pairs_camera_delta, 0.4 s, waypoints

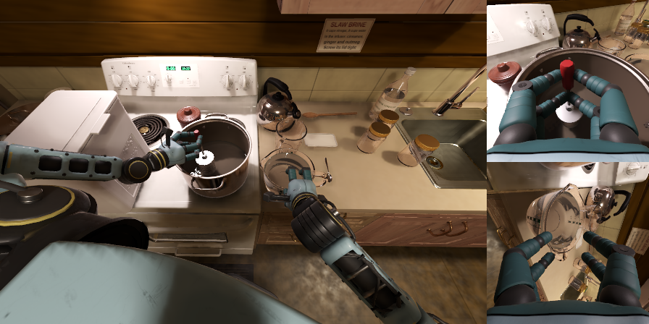R 145 59 549, 7 -24 97, 5 -97 -25, 44, tips 18 -30 131, 19 30 131, -19 30 131, -19 -30 131. L -159 -71 646, 55 -43 72, 81 47 -34, 11, tips 20 13 129, 19 -14 130, -19 -5 126, -19 5 126. Base. Head 25 54. Camera 689, -1 -59 -81

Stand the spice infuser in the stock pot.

R: position x=+0 y=+0 z=+0 rotation rx=+0.0 ry=+0.1 rz=-0.1 grip=+1 thumb thumb_x=+0 thumb_y=+0 thumb_z=+1 index index_x=+0 index_y=+0 index_z=+0 middle middle_x=+0 middle_y=+0 middle_z=+0 ring ring_x=+0 ring_y=+0 ring_z=+0 | L: position x=+0 y=+6 z=+8 rotation rx=-0.2 ry=-0.2 rz=+0.0 grip=-11 thumb thumb_x=+0 thumb_y=-28 thumb_z=-17 index index_x=-5 index_y=+43 index_z=-35 middle middle_x=+0 middle_y=+31 middle_z=-27 ring ring_x=+0 ring_y=-32 ring_z=-26 | base forward=+0 left=+0 turn_left=+0.0 | head pan=+0.2 tilt=+0.2
